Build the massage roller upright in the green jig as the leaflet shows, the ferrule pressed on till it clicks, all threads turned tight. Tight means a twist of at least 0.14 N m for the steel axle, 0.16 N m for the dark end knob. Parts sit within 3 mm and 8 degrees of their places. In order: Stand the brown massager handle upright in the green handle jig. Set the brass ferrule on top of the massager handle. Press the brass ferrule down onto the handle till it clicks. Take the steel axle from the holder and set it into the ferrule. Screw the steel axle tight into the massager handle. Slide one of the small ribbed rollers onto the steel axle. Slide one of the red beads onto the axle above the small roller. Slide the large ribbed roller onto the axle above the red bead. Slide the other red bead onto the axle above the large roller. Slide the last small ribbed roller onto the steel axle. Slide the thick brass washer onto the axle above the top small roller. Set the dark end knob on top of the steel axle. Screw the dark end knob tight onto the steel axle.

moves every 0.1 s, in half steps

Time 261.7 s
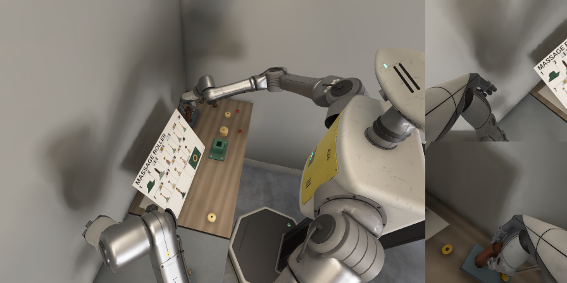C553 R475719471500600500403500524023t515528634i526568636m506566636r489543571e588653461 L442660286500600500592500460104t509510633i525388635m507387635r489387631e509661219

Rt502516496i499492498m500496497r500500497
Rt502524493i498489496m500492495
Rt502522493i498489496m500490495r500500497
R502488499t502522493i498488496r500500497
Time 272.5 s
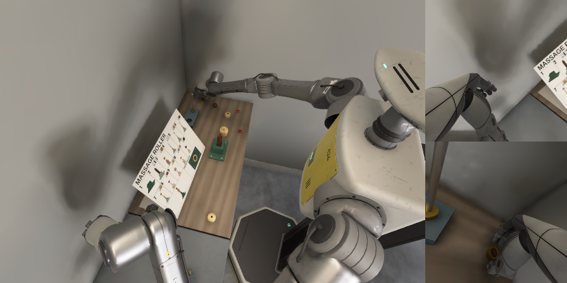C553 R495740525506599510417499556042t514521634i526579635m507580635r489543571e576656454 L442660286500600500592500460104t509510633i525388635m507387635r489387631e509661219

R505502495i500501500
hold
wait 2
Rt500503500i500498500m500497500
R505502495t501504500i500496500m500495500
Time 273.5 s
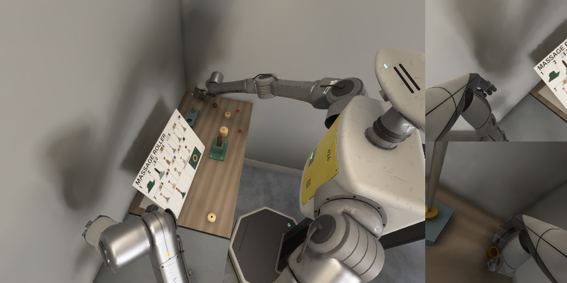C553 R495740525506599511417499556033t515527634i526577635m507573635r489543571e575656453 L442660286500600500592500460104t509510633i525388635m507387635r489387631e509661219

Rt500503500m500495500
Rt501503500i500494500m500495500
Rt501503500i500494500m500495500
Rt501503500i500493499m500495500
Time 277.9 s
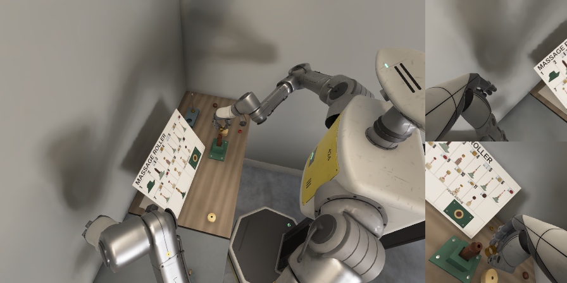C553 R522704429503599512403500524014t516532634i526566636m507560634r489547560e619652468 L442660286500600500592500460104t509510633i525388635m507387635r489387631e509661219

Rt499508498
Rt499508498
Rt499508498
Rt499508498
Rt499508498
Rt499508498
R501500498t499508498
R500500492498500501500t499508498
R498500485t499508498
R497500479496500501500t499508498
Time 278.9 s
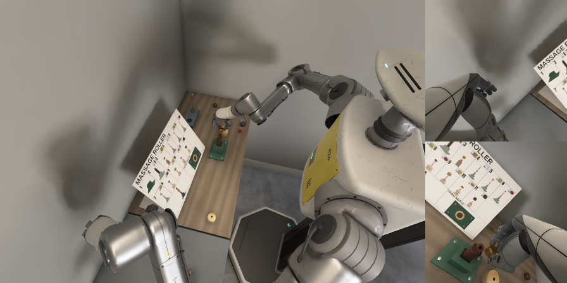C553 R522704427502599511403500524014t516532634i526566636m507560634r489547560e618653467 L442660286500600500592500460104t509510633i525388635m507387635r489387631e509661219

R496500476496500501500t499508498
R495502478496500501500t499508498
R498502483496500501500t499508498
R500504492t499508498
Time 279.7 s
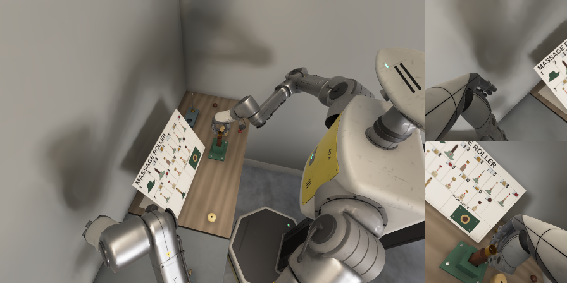C553 R520706422502600507403500524014t516532634i526566636m507560634r489547560e616656466 L442660286500600500592500460104t509510633i525388635m507387635r489387631e509661219

R502504499t498508498
R502504501t498508498
R502506501t498508498
R502506501t498508498
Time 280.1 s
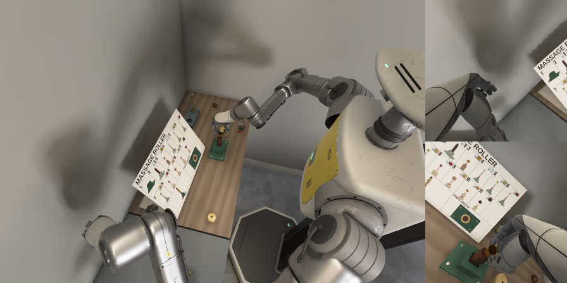C553 R520707422502600507403500524014t516532634i526566636m507560633r489547560e616657465 L442660286500600500592500460104t509510633i525388635m507387635r489387631e509661219

R502506501t498508498
Rt498508498
Rt498508498
Rt498508498
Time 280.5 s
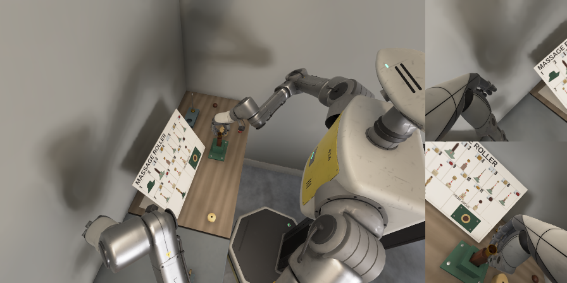C553 R520707422502600507403500524014t516532634i526566636m507560633r489547560e616657465 L442660286500600500592500460104t509510633i525388635m507387635r489387631e509661219

R504502501t498508498
Rt498508498
Rt498508498
R504500501t498508498
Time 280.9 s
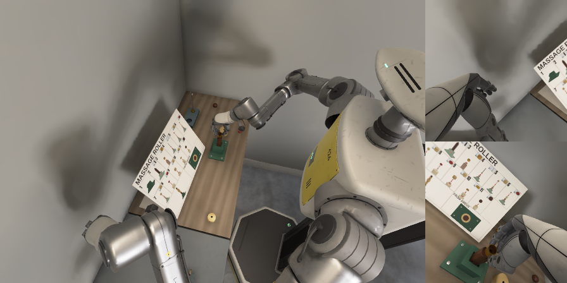C553 R520708422502600507403500524014t516532634i526566636m507560633r489547560e616657465 L442660286500600500592500460104t509510633i525388635m507387635r489387631e509661219

Rt498508498
Rt498508498
R502498501t498508498
Rt498508498
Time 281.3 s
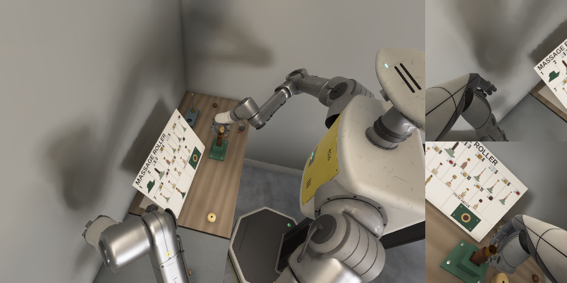C553 R521708422502600507403500524014t516532634i526566636m507560633r489547560e617657465 L442660286500600500592500460104t509510633i525388635m507387635r489387631e509661219

R502496501t498508498
R502486501t498508498
R502472501t498506499i498493498
R505474512502500501500t498503499i499495498m500502501r500500501
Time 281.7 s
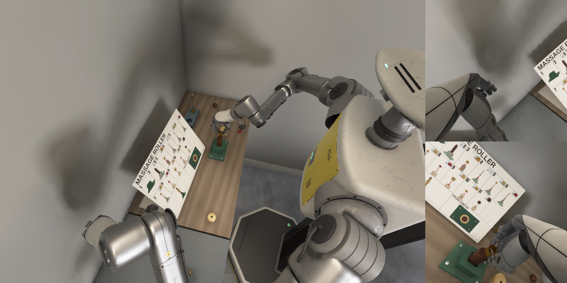C553 R521705423502600507403500524015t515532634i526566636m507560633r489547560e616656466 L442660286500600500592500460104t509510633i525388635m507387635r489387631e509661219

R508486525506500500500t498502499r500499502
R509498529507500498500t498503499i499496499r500499503
R509502527505500497500t498504499r500499503
R506500516504500499500t498505499i499497499
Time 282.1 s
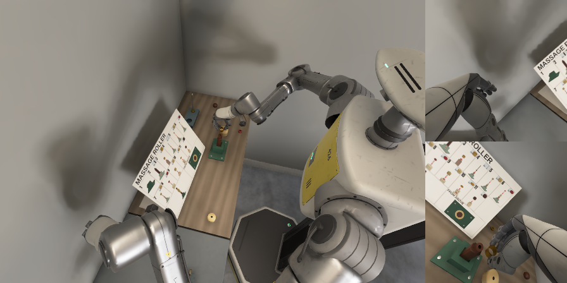C553 R522704429503599511403500524017t515530634i526565636m507561634r489545563e618653467 L442660286500600500592500460104t509510633i525388635m507387635r489387631e509661219

Rt498505499r500499502
Rt498505499
Rt498505499
Rt498505499
Rt498504499i500496499
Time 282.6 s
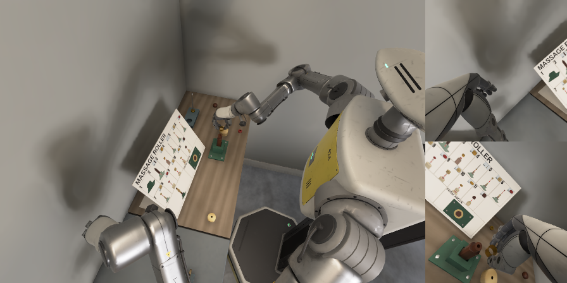C553 R522704429503599512403500524016t515531634i526566636m507561634r489544565e619653467 L442660286500600500592500460104t509510633i525388635m507387635r489387631e509661219

Rt498504499
Rt498504499
Rt498504499
Rt498504499
Rt498504499
R502500499498500501500t498504499e499494504
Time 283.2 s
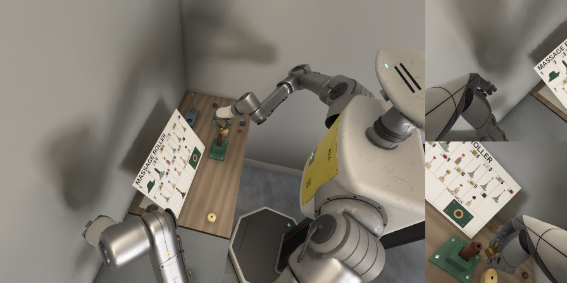C553 R522704429503599512403500524016t515531634i526565636m507561634r489544565e619653467 L442660286500600500592500460104t509510633i525388635m507387635r489387631e509661219

R502500494495500503500t498504499
R499500487491500504500t498504499
R497500479486500505500t498504499
R496500476484500506500t498504499
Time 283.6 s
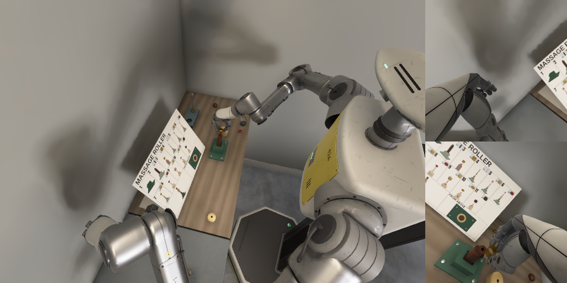C553 R521705425500600505403499524016t515531634i526565636m507561634r489544565e619653468 L442660286500600500592500460104t509510633i525388635m507387635r489387631e509661219

R497500479486500505500t498504499
R500502485489500503500t498504499
R500502492493500502500t498505499
R501502496t498505499
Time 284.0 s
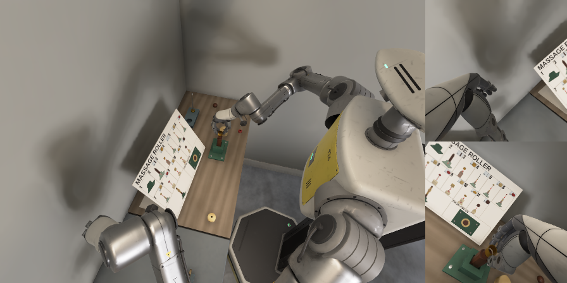C553 R520705422498600498403499524016t515531634i526566636m507561634r489544565e621654467 L442660286500600500592500460104t509510633i525388635m507387635r489387631e509661219

R502504499t498504499
R502504499t498504499
R502504499t498504499
R502504501t498504499
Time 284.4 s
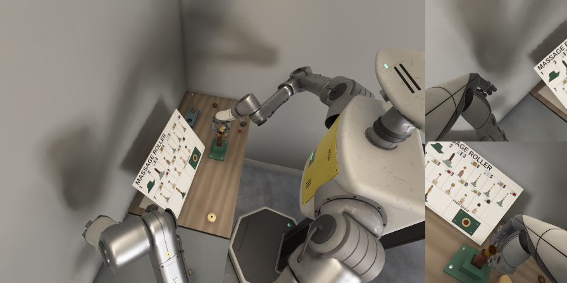C553 R521706422498600498403499524016t515531634i526566636m507561634r489544565e621655466 L442660286500600500592500460104t509510633i525388635m507387635r489387631e509661219

R502504501t498504499
R502504501t498504499
R502506499t498504499
R502506499t498504499
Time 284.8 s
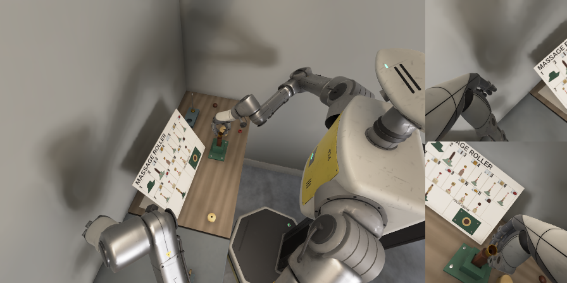C553 R521707422498600498403499524016t515531634i526565636m507561634r489544565e621656466 L442660286500600500592500460104t509510633i525388635m507387635r489387631e509661219

Rt498505499
Rt498505499
Rt498505499
Rt498504499
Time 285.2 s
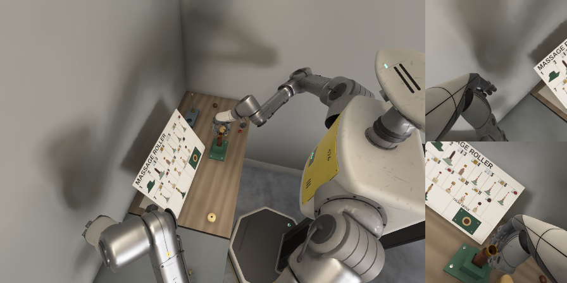C553 R521708422498600498403499524016t515531634i526566636m507561634r489544565e621656466 L442660286500600500592500460104t509510633i525388635m507387635r489387631e509661219

R502500501t498504499
R502504501t499504499
R502508501t499505499
R502508499t499505499
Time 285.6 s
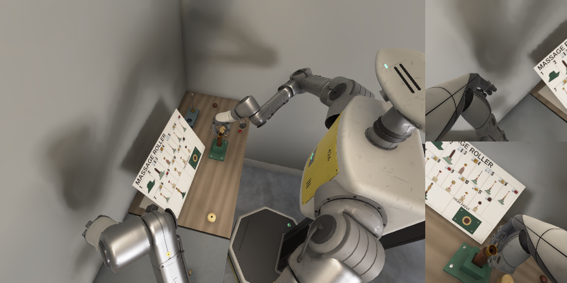C553 R521709422498600498403499524016t515531634i526566636m507561634r489544565e621657466 L442660286500600500592500460104t509510633i525388635m507387635r489387631e509661219

R502508499t499505499
Rt499504499
Rt499504499
Rt499504499
Rt499504499
Rt499503499i499497499
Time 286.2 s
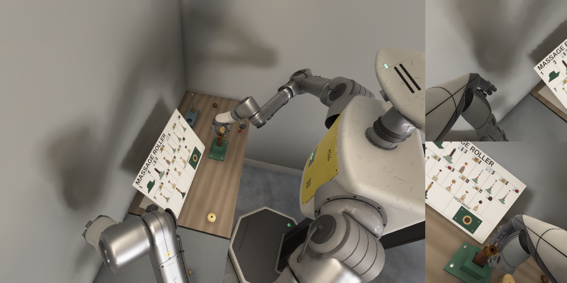C553 R521710422498600498403499524016t515531634i526566636m507561634r489544565e622658465 L442660286500600500592500460104t509510633i525388635m507387635r489387631e509661219

Rt500501500i500499500
Rt500499500i500501500
Rm500501500
Rt500499500i500501500m500502500
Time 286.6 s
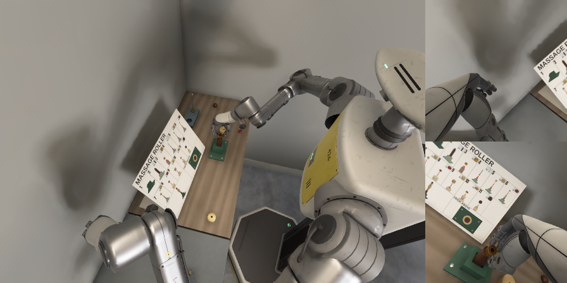C553 R521710422498600498403499524018t515530634i527567636m507562634r489544565e622658465 L442660286500600500592500460104t509510633i525388635m507387635r489387631e509661219

Rt500499500i500501500m500502500
Rt499496500i500504500m500504500
Rt499495500i500507500m500509501r500499502
Rt500497500i499506500m500509501r500499504
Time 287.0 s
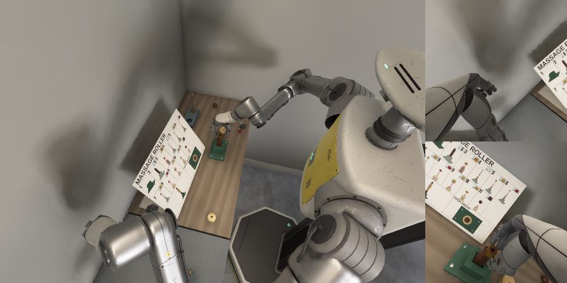C553 R521710422498600498403499524029t514526634i527572636m507569635r489544566e622658465 L442660286500600500592500460104t509510633i525388635m507387635r489387631e509661219

Rt500501500r500499505
hold
Rm500501500r500500502
R502496499i500499500
R503486497r500500501
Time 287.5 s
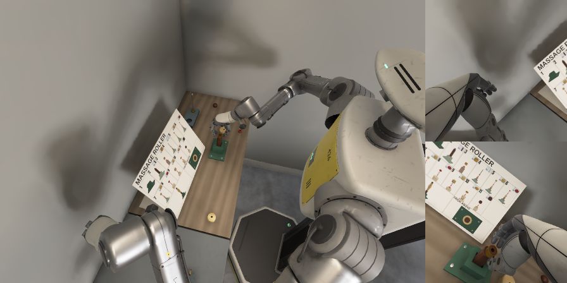C553 R521710422498600498403499524030t515527634i526574636m507573635r489543571e622657465 L442660286500600500592500460104t509510633i525388635m507387635r489387631e509661219

R504476493502500499500
R504476493503498497500
R503482495
hold
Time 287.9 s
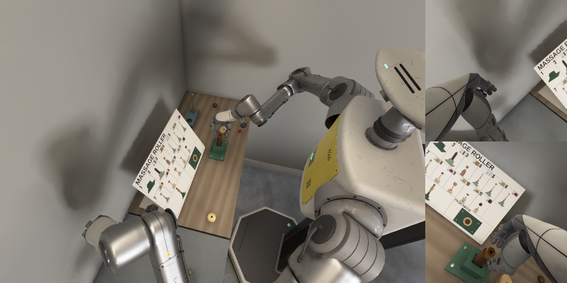C553 R521706421500600499403500523030t515527634i526573636m507573635r489543571e620656466 L442660286500600500592500460104t509510633i525388635m507387635r489387631e509661219

R502496499
hold
hold
Rt500503500i500496500m500498500
Rt501506500i500493500m500494500
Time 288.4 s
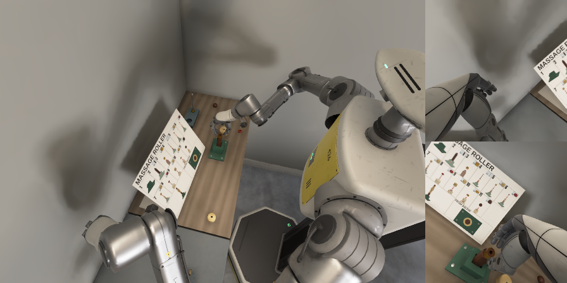C553 R521706421500600499403500523029t515528634i526572636m507573635r489543571e620656466 L442660286500600500592500460104t509510633i525388635m507387635r489387631e509661219

Rt501509500i500493499m500491500
Rt501504500i500493499m500495500
Rt501504500i500495500m500495500
Ri500499500m500499500
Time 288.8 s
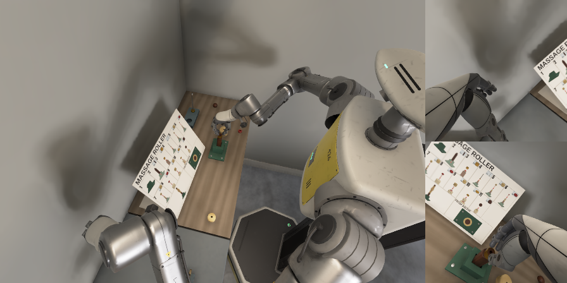C553 R521706421500600499403500523012t516536634i526563636m507564635r489543571e620656466 L442660286500600500592500460104t509510633i525388635m507387635r489387631e509661219

Rt501514496i499495498m500493497r500500499
Rt500501500i500499500m500498500r500501500
Rt500503499i500499500m500498500
Rt501514494i499493497m500494497r500500498
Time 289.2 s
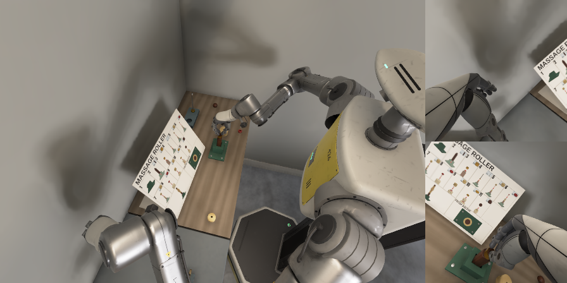C553 R521706421500600499403500523003t517542633i525561635m507561635r489544571e620656466 L442660286500600500592500460104t509510633i525388635m507387635r489387631e509661219

Rt500498501i500501500m500501500r500499500
R502504499t499502500i500498500m500498500r500500499
R502508499t499501500m500499500r500500497
R502510501t499495502i500502501m500503501r500500501
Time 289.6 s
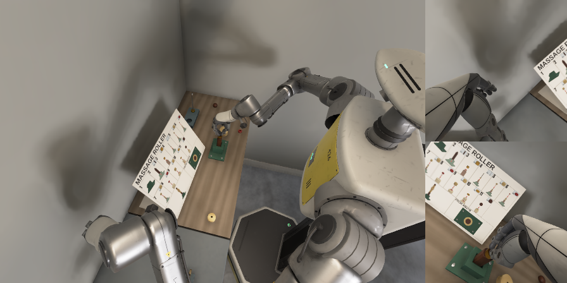C553 R521707421500600499403500523000t518546632i525558634m507558633r489544568e620656466 L442660286500600500592500460104t509510633i525388635m507387635r489387631e509661219

R502510501
R504514501i501505501
R504520501t499493502
R504526501t498492502i501506502m500502502
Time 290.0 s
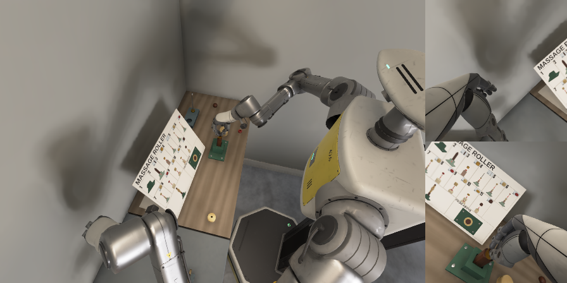C553 R521707421499600499403499523000t518545633i525559634m507561634r489543571e620657466 L442660285500600500592500460104t509510633i525388635m507387635r489387631e509661219

R503530503t498490502m500503502
R503534503t498489503i501505502
R503536503t498488503i501506502m501503502
Rt498488504i501507503m501504503
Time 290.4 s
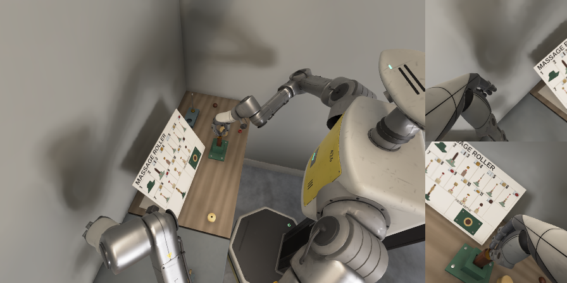C553 R521707421498600500403498523000t518544632i525559634m507560634r489543571e620657465 L442660285500600500592500460104t509510633i525388635m507387635r489387631e509661219

Rt497486504i502508503
Rm500505503
Rt497485504i502509503
R506534502t497482504i502512503m500508503
R508524502t496476503i502517502m500513503
R506514502t495470502i502523501m500518502e500500500
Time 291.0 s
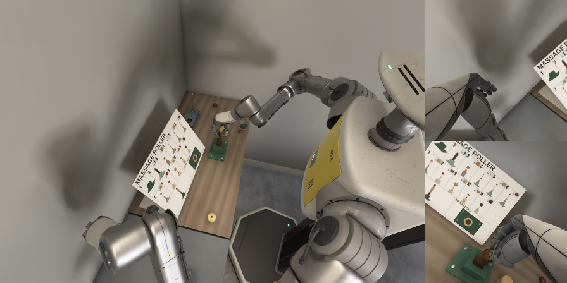C553 R521707420499600499403499523010t517541634i526568637m507564636r489543571e620657465 L442660285500600500592500460104t509510633i525388635m507387635r489387631e509661219

R505506503t495467501i500510499m500517501e499496502
R510500503t495468500i499501499m500505499e504496501
R508488500t500502499i499496499m500498498e499492502
R507490498t502514500m500496499e496496499
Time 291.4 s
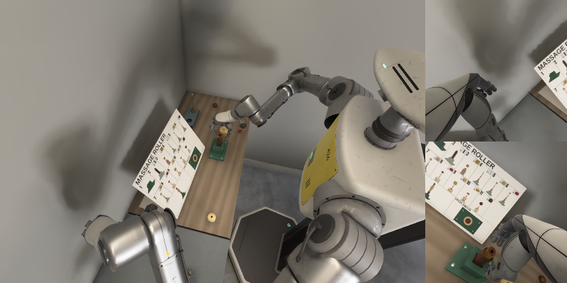C553 R521707421500600499403500524051t512510634i526577636m507577636r489543571e620656466 L442660286500600500592500460104t509510633i525388635m507387635r489387631e509661219

Rt503515500
Rt501508500
R500502500
R500506500
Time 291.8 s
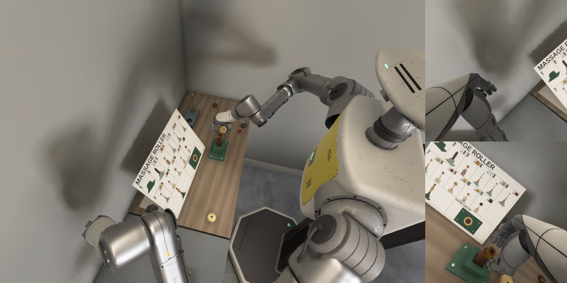C553 R521707421500600499403500523034t514525635i526575635m507575636r489543571e620656466 L442660286500600500592500460104t509510633i525388635m507387635r489387631e509661219

R499512502
R499514502
R501512502
R502510501
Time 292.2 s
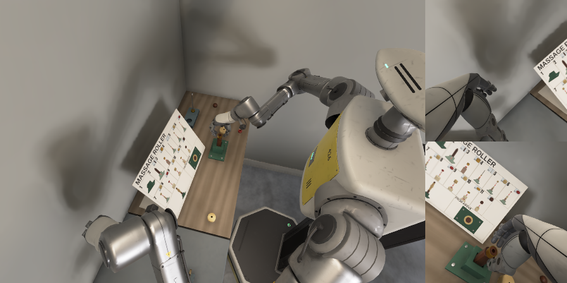C553 R521710421500600499403500523034t514526635i526575635m507575636r489543571e620657465 L442660286500600500592500460104t509510633i525388635m507387635r489387631e509661219

hold
hold
hold
Rt501503499i500498500m500497499
Rt501506500i500496500m500494500
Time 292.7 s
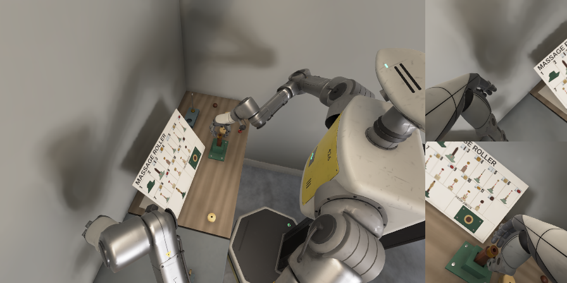C553 R521710421500600499403500523032t515526634i526575635m507575635r489543571e620658465 L442660286500600500592500460104t509510633i525388635m507387635r489387631e509661219

Rt501505500i500496500
Rt501504500i500496500m500495500
Rt501504500i500496500m500495500
Rt501505500i500495500m500495500
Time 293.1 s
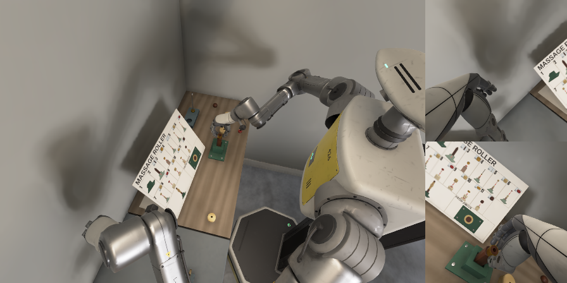C553 R521710421500600499403500523021t515532634i526569635m507567635r489543571e620658465 L442660286500600500592500460104t509510633i525388635m507387635r489387631e509661219

Rt500499500i500495500m500495500
Rt500502499i500499500m500499499
Rt501508498i499499499m500498499r500500499
Rt501512497i499499499m500498498r500500497
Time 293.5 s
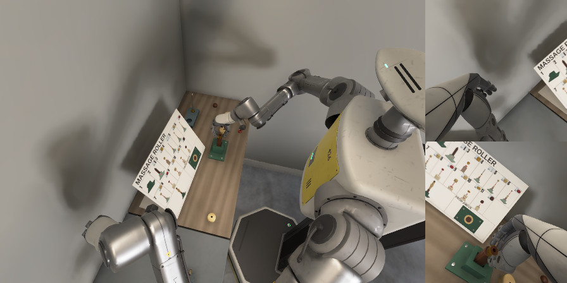C553 R521710421500600499403500523019t515531634i526567636m507565635r489543571e620658465 L442660286500600500592500460104t509510633i525388635m507387635r489387631e509661219

R502498499t501510498i499497499
R502494499t501509498i499495499m500496499r500500497
R502490501t500508498m500496499r500500497
R500488500t500508498r500500497
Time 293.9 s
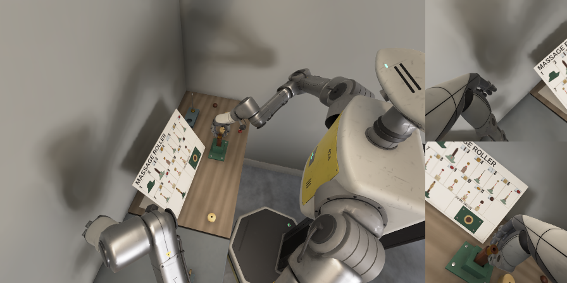C553 R521710421500600499403500523017t516534634i526568636m507566635r489543567e620657465 L442660286500600500592500460104t509510633i525388635m507387635r489387631e509661219

R502490501t500508498r500500497
R502492499
Rt500508498r500501497
hold
